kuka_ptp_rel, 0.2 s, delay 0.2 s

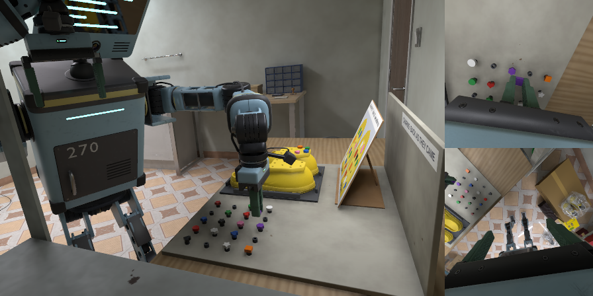R joints 139 26 -72 95 -63 115 -101, 419 -107 407, 0 0 -100, 0 -100 0, 110. L joints 114 30 -97 72 -88 82 -110, 613 211 84, 1 -1 -100, 48 -88 1, 15. Torso joints 423. Base. Camera 1091 -239 440, -77 58 -28, 62 78 -10

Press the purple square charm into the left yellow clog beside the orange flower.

L: PTP_REL {A1 1.39, A2 7.22, A3 0.64, A4 5.82, A5 0.18, A6 1.65, A7 -1.41}
L: GRIP(0.5)
